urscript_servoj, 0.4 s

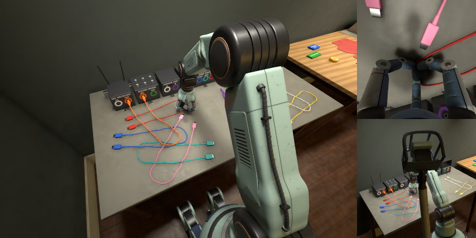R joints 8 29 93 2 47 -38, 509 -69 0, 1 0 -100, 87 49 1, 5, tips 0 -11 133, 8 5 133, -10 5 133. Torso joints 166. Base. Camera 48 180 589, 56 -25 -79, -41 -91 0
servoj([0.1314, 0.5016, 1.6150, 0.0362, 0.8280, -0.6646])
rq_move(246)
set_thumb([0.000, -0.011, 0.133])
set_index([0.008, 0.005, 0.133])
set_middle([-0.010, 0.005, 0.133])
set_torso([0.166])
set_base([0.000, 0.000, 0.0000])

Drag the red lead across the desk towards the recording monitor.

servoj([0.1314, 0.4979, 1.6144, 0.0359, 0.8321, -0.6643])
rq_move(255)
set_thumb([0.000, -0.009, 0.132])
set_index([0.006, 0.003, 0.132])
set_middle([-0.003, 0.002, 0.133])
set_base([0.000, 0.000, -0.0001])
